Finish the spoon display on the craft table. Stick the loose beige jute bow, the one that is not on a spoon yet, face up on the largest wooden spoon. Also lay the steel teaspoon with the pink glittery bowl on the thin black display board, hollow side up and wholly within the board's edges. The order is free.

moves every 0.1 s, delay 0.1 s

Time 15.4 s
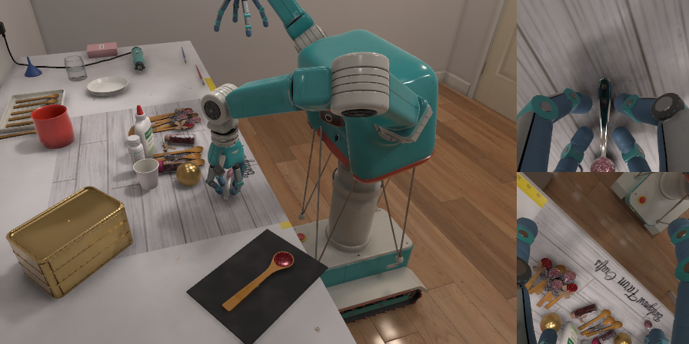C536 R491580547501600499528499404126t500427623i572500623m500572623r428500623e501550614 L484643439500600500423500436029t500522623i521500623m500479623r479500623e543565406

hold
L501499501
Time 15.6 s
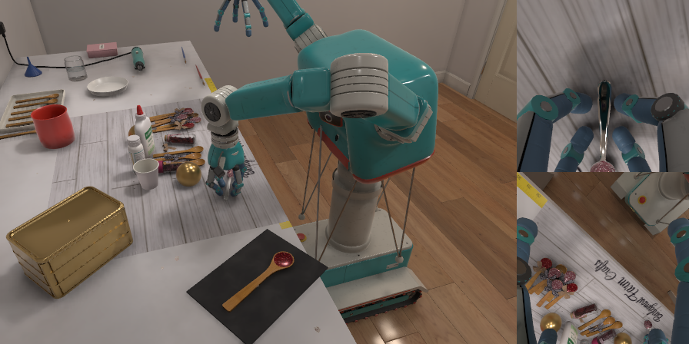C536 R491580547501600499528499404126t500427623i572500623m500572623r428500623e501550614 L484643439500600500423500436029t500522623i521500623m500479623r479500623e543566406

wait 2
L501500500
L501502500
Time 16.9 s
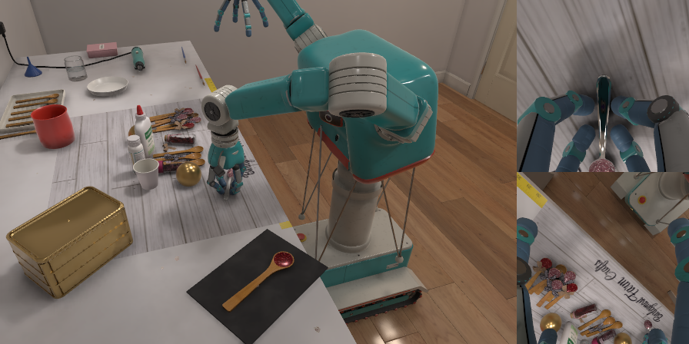C536 R491580547501600499528499404126t500427623i572500623m500572623r428500623e501550614 L484644440500600500423500436024t500519623i519500623m500481623r481500623e543566407

Lt500496500i495500500m500505500r505500500
L500498500t500496500i495500500m500505500r505500500
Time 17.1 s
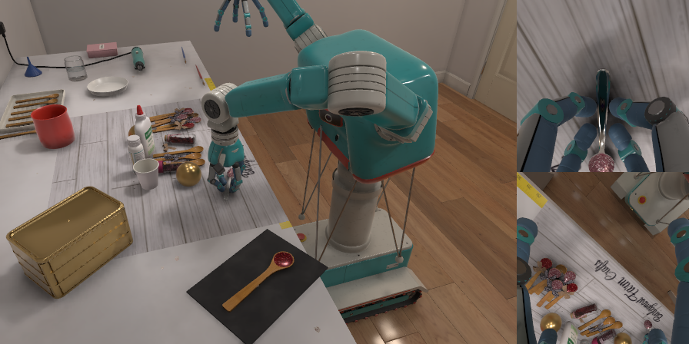C536 R491580547501600499528499404126t500427623i572500623m500572623r428500623e501550614 L484643441500600500423500436018t500516623i516500623m500484623r484500623e542565407

Lt500496500i495500500m500505500r505500500
Lt500496500i495500500m500505500r505500500
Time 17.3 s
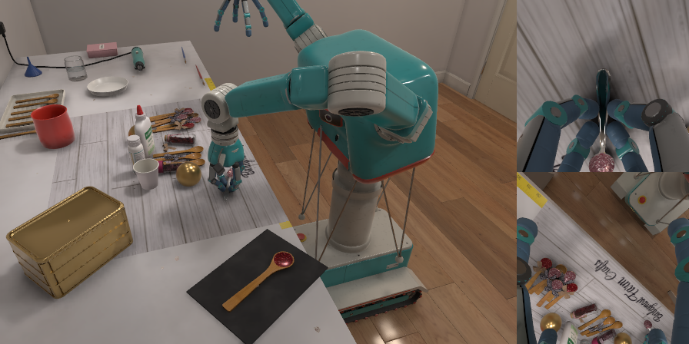C536 R491580547501600499528499404126t500427623i572500623m500572623r428500623e501550614 L484643441500600500423500436014t500514623i513500623m500487623r487500623e542565407

Lt500495501i495500500m500500499r500500499
Lt500495500i500500499r500500499
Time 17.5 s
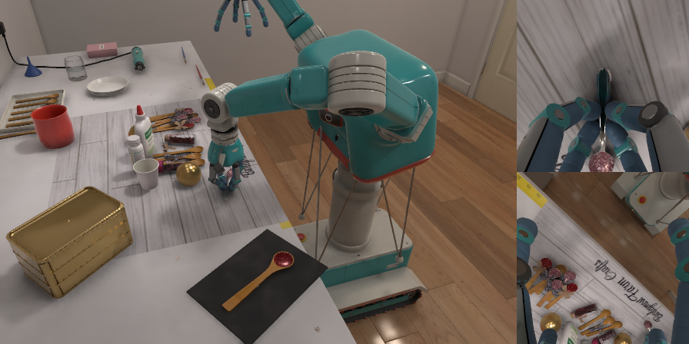C536 R491580547501600499528499404126t500427623i572500623m500572623r428500623e501550614 L484643441500600500423500436010t500511623i511500624m500488624r488500624e542565407

Lt500495500i500500499
Lt500494499
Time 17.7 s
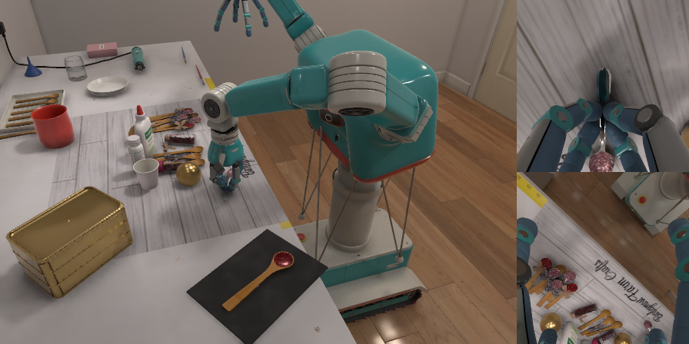C536 R491580547501600499528499404126t500427623i572500623m500572623r428500623e501550614 L484643441500600500423500436008t500509624i510500624m500488623r487500624e542565407

Lt500496497i493500497m500506497r506500497
Lt500494496i489500496m500510496r510500496
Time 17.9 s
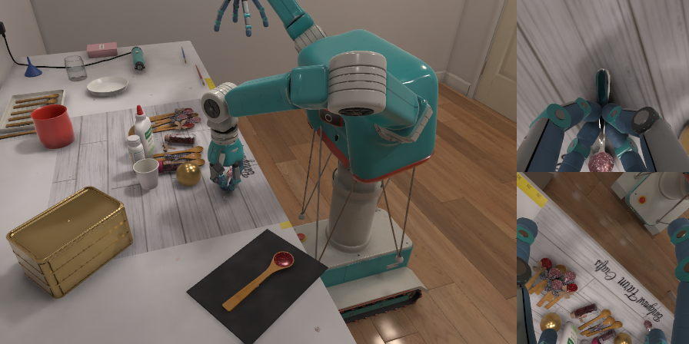C536 R491580547501600499528499404126t500427623i572500623m500572623r428500623e501550614 L484643441500600500423500436007t500508624i511500623m500487623r488500623e542565407

Li489500495r509500496
L501498501t500493496i488500495m500508497r507500497
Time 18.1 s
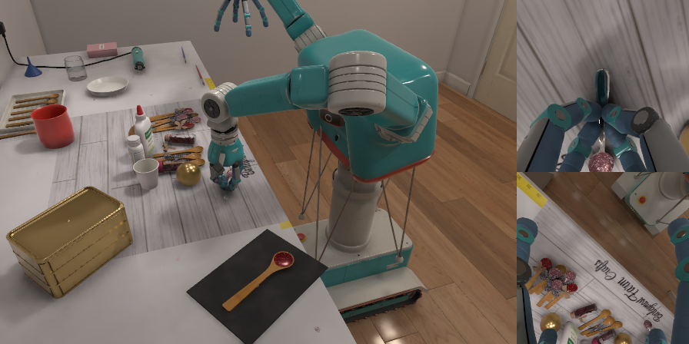C536 R491580547501600499528499404126t500427623i572500623m500572623r428500623e501550614 L484643441500600500423500436005t500508624i510500623m500490622r491500622e542565407

L501494500i487500493m500507497r507500496
L500487500
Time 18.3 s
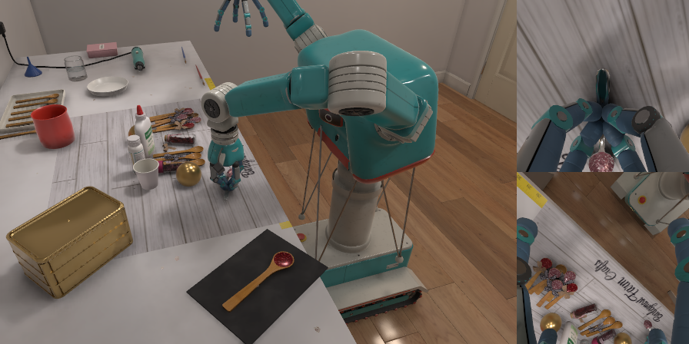C536 R491580547501600499528499404126t500427623i572500623m500572623r428500623e501550614 L484643441500600500423500436002t500508624i510500624m500492621r493500621e542565407

L500482500
L501480501
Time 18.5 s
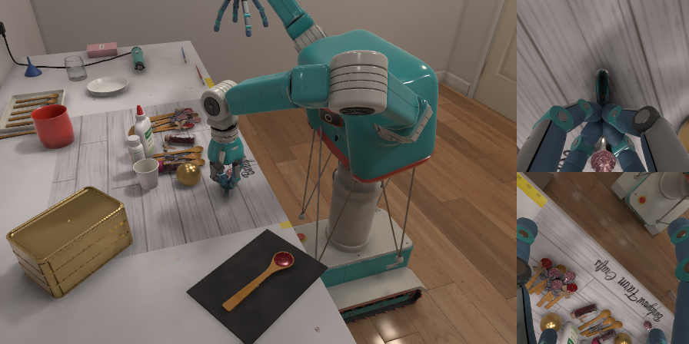C536 R490580547501600499528499404126t500427623i572500623m500572623r428500623e501550614 L484640441500600500423500436002t500508624i510500624m500492621r492500621e543565407

L501482501
L501485500
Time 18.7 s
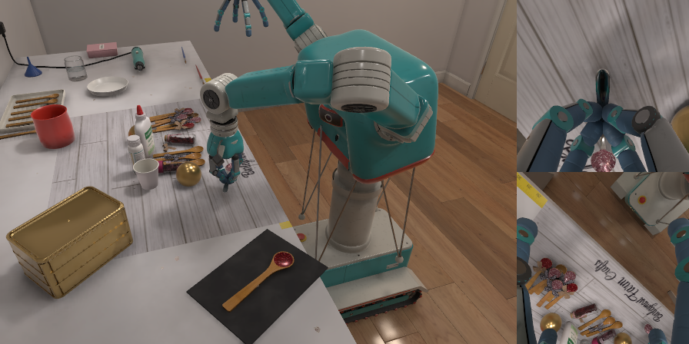C536 R491580547501600499528499404126t500427623i572500623m500572623r428500623e501550614 L484636441500600500423500436003t500508624i510500624m500492622r492500621e544564407

L500491500
hold
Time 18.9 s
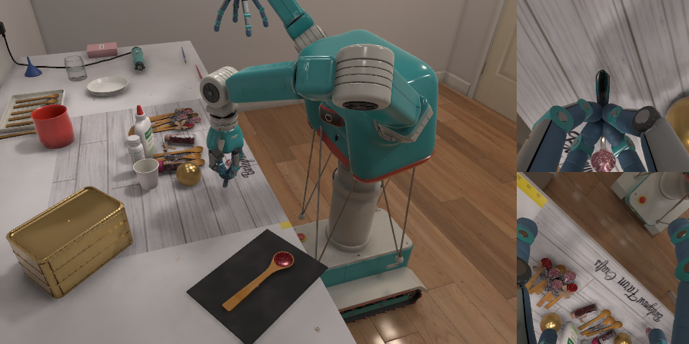C536 R491580547501600499528499404126t500427623i572500623m500572623r428500623e501550614 L484633441500600500423500436003t500508624i510500624m500492622r492500621e545563407

hold
L501498500
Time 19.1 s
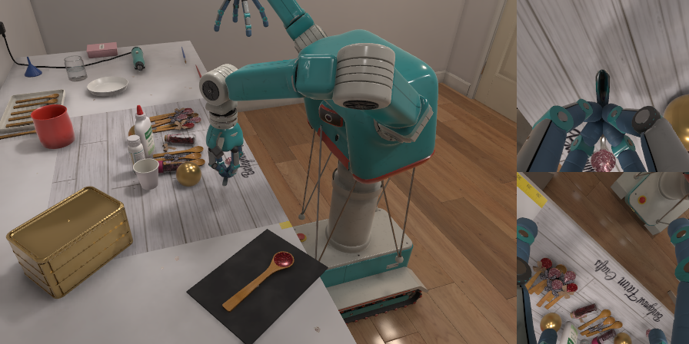C536 R491580547501600499528499404126t500427623i572500623m500572623r428500623e501550614 L484633441500600500423500436003t500508624i510500624m500492622r492500621e545562407

L501497499
L502493495500502500500
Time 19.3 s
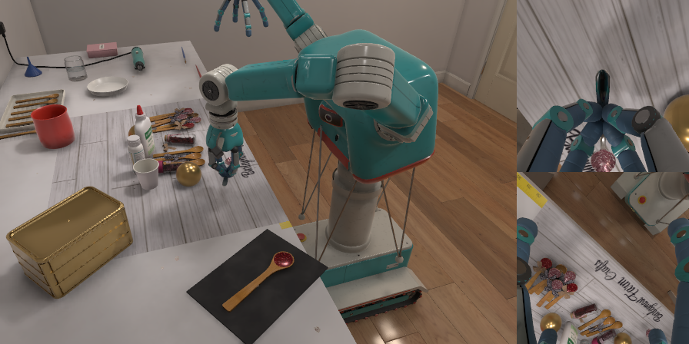C536 R491580547501600499528499404126t500427623i572500623m500572623r428500623e501550614 L484633441500600500423500436003t500508624i510500624m500492622r492500621e545563407

L502488488500504500500
L503482475500508500500e514499491
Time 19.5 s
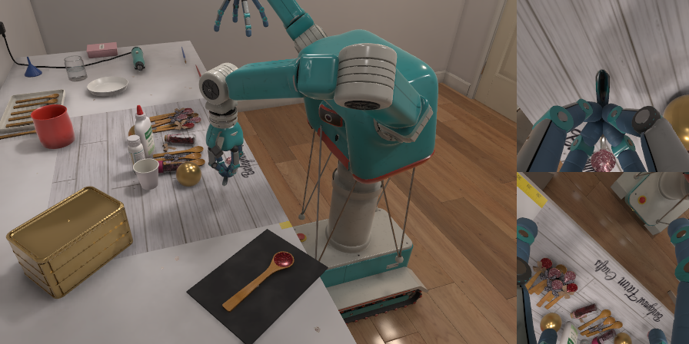C536 R490580547501600499528499404126t500427623i572500623m500572623r428500623e501550614 L484631440500600500422500438003t500508624i510500624m500492622r492500621e546562407

L505479462500513500500e518501486
L506484450500517500500e521507481
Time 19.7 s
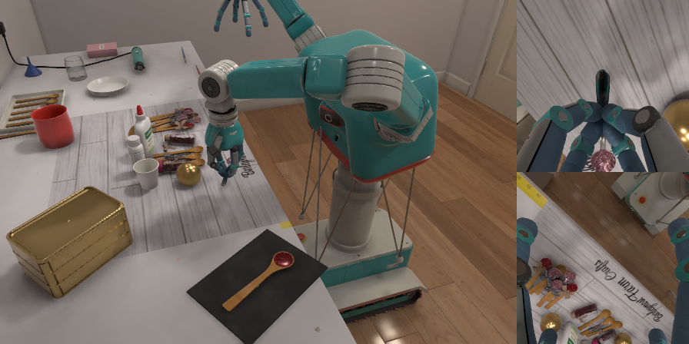C536 R490580547501600499528499404126t500427623i572500623m500572623r428500623e501550614 L485627433500600500418500443003t500508624i510500624m500492622r492500621e548562405

L507492443500520500500e520512479
L508500439500523500500e518516479
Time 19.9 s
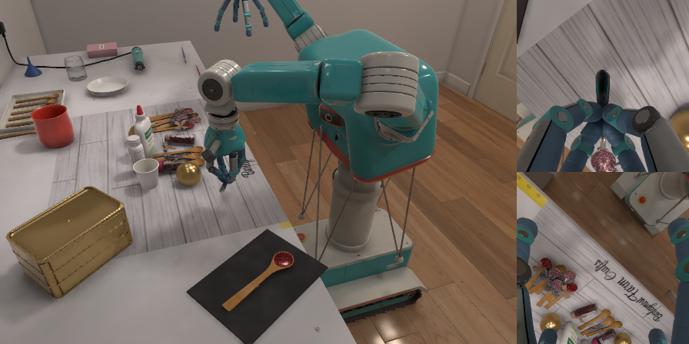C536 R491580547501600499528499404126t500427623i572500623m500572623r428500623e501550614 L486625422500600500411500455003t500508624i510500624m500492622r492500621e553563401

L508503439499523500500e516516482
L508508440499521500500e513516485
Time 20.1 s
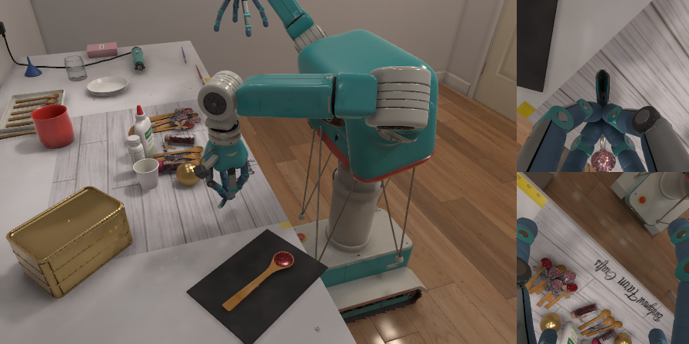C536 R491580547501600499528499404126t500427623i572500623m500572623r428500623e501550614 L487625409500600501404500471003t500508624i510500624m500492622r492500621e557567396

L507511442499519500500e509514488
L507514450500515500500
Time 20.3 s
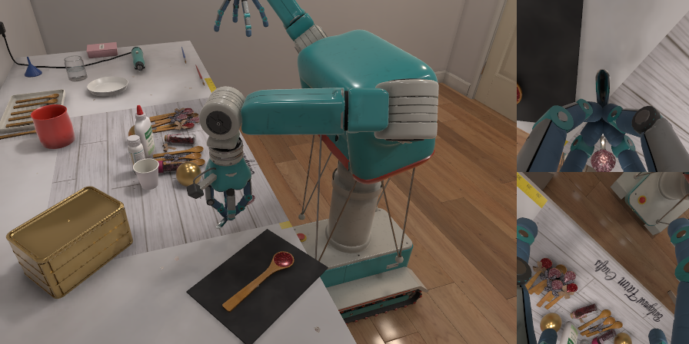C536 R490580547501600499528499404126t500427623i572500623m500572623r428500623e501550614 L488628396500600500401500485003t500508624i510500624m500492622r492500621e560570393

L506515460500510500500
L504517470
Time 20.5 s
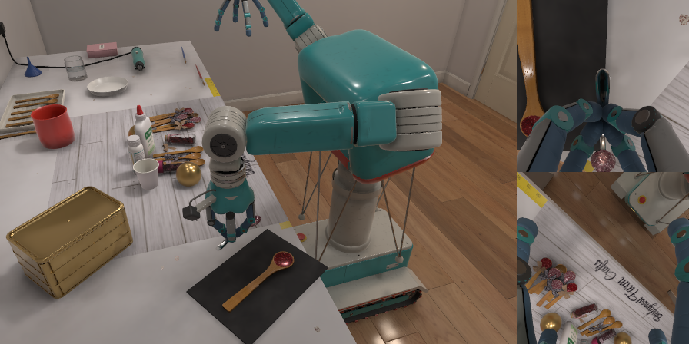C536 R491580547501600499528499404126t500427623i572500623m500572623r428500623e501550614 L490631386501600501400501495003t500508624i510500624m500492622r492500621e561573391

L503518476
L502517483499500501500
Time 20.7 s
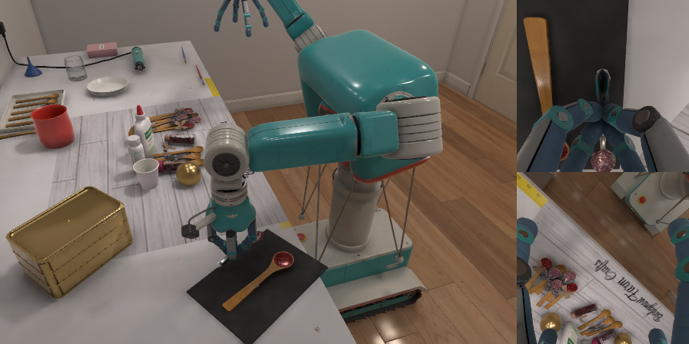C536 R490580547501600499528499404126t500427623i572500623m500572623r428500623e501550614 L490635380501600501400501498002t500508624i510500624m500492622r492500621e561576390

L502514490
L501510496
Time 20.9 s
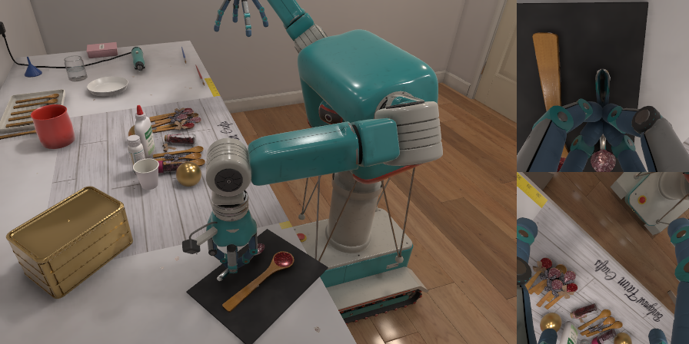C536 R491580546501600499528499404126t500427623i572500623m500572623r428500623e501550614 L490639376500600500400500498002t500508624i510500624m500492622r492500621e561578389

L501508499
L500504501
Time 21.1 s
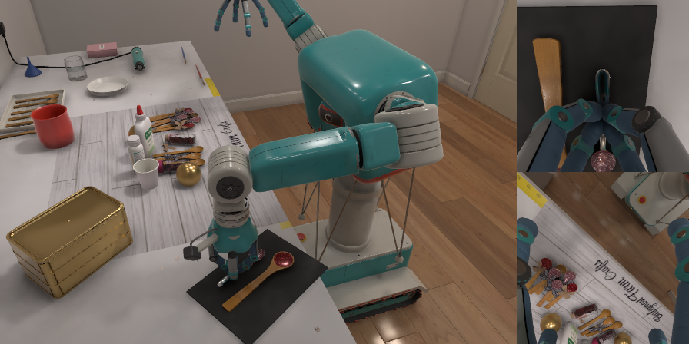C536 R491580547501600499528499404126t500427623i572500623m500572623r428500623e501550614 L490641375500600500400500498002t500508624i510500624m500492621r492500621e561579388

hold
L501500501
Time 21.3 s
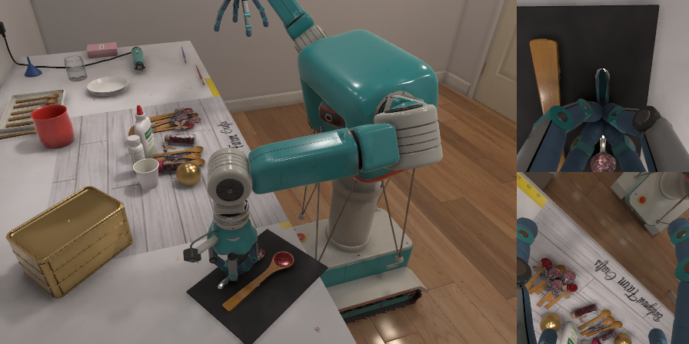C536 R491580547501600499528499404126t500427623i572500623m500572623r428500623e501550614 L490642376500600500400500498002t500508624i510500624m500493621r492500621e561579388

hold
L501500501500500500500i488500493m500506497r506500497
Lt500497497i493500496m500501499r502500499
Lt500506499i503500498m500493501r493500501
Lt500512499i510500499m500487502r488500502
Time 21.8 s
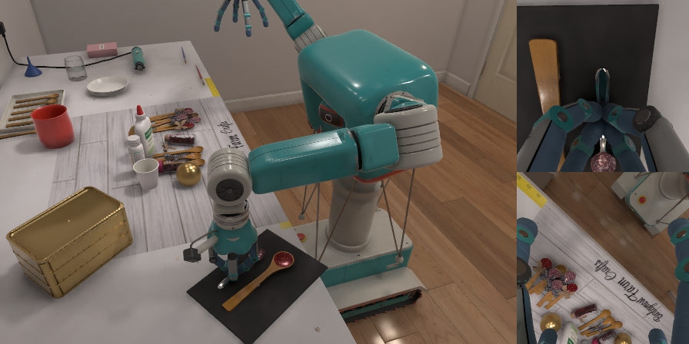C536 R491580547501600499528499404126t500427623i572500623m500572623r428500623e501550614 L490642376500600500400500498003t500509623i510500624m500492621r492500621e561579388

Lt500512500i512500500m500486503r486500503
Li511500500m500489502r486500503
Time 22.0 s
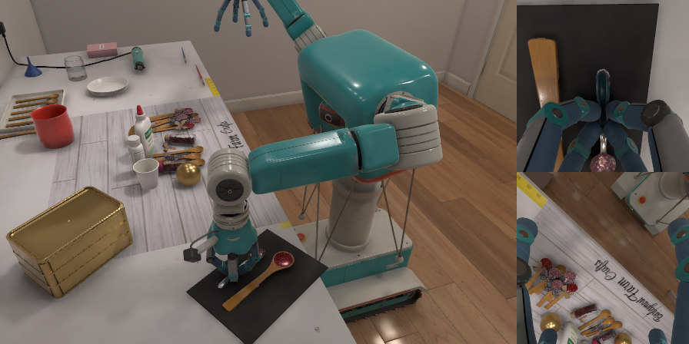C536 R491580547501600499528499404126t500427623i572500623m500572623r428500623e501550614 L490642376500600500400500498016t500515623i514500622m500486622r487500621e561579388

Li506500500m500495501r494500501
Lt500501500i502500500m500499500r498500500
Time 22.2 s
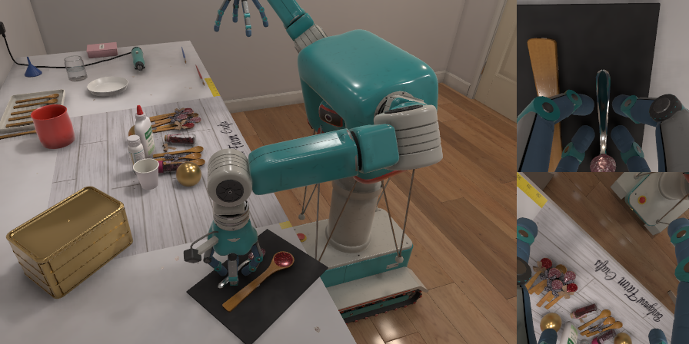C536 R491580547501600499528499404126t500427623i572500623m500572623r428500623e501550614 L491642376500600500400500498028t500521623i520500623m500480623r479500623e561579388

L500498500r501500500
Li499500501
